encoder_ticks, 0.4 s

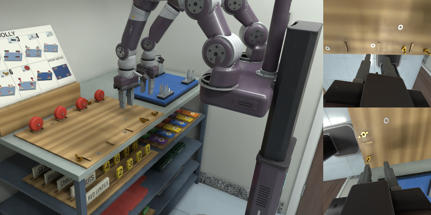R joints -26 40 29 78 0 32 -64, 457 5 135, 1 0 -100, 100 0 1, 32. L joints -1 32 32 93 0 23 -9, 442 183 136, 0 0 -100, -17 -99 0, 32. Torso joints 860. Base. Camera -227 1080 634, 44 -79 -42, -86 -51 5
1751,2502,2381,2939,2045,2412,1322,32,2036,2412,2413,3105,2047,2309,1950,32,860,0,0,2048

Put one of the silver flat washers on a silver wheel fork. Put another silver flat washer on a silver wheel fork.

1753,2502,2381,2939,2047,2411,1318,32,2033,2413,2412,3104,2044,2311,1955,32,860,-11,106,2048
